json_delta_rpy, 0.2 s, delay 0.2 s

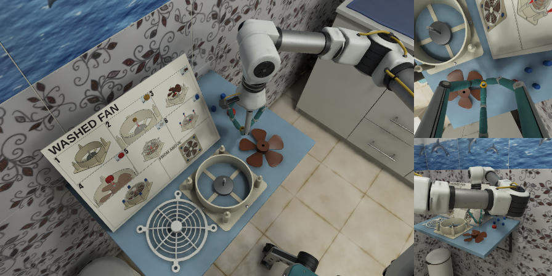R 523 -210 66, 1 0 -100, 52 -86 1, 12, tips 0 -11 198, 11 7 199, -10 7 199. Base. Camera 347 270 829, 28 -44 -85, -83 -56 2

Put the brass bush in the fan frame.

{"arm": {"position": {"x": -8.8, "y": 45.5, "z": 7.4}, "grip": 0.00}}
